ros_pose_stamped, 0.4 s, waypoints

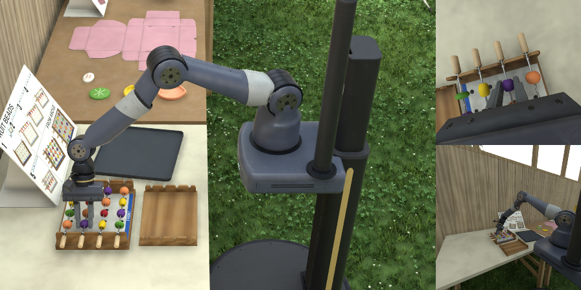R 631 250 53, 0 42 -91, 100 0 0, 24. Base. Camera 316 1633 1376, -4 -80 -60, -100 3 2
pose: {position: {x: 0.6310, y: 0.2495, z: 0.0526}, orientation: {x: -0.692, y: -0.689, z: -0.152, w: 0.153}}
gripper: {position: 0.0236}
base: {forward: 0.0000, left: 0.0000, turn_left: 0.000}

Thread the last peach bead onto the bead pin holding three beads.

pose: {position: {x: 0.6311, y: 0.2527, z: 0.0539}, orientation: {x: -0.692, y: -0.689, z: -0.153, w: 0.152}}
gripper: {position: 0.0001}
base: {forward: 0.0001, left: -0.0001, turn_left: 0.000}
